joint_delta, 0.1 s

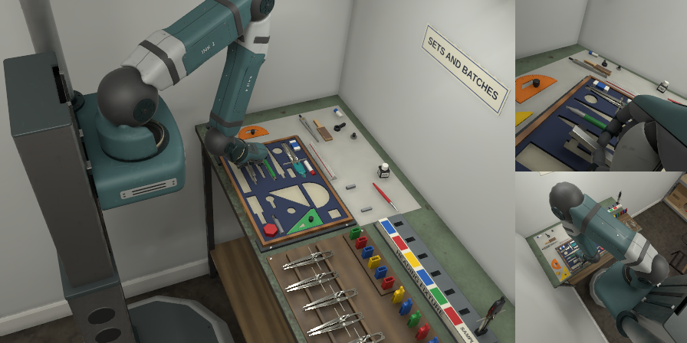R joints -22 67 135 -63 30, 383 166 855, 0 32 -95, 100 -1 -1, 0, tips 18 35 106, 19 55 108, 7 45 63. Torso joints 808. Base. Camera -33 -840 1893, 29 66 -70, 93 -38 3

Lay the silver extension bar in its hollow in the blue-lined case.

R501503500494505500t500506497i501494496m500500501 B500500500
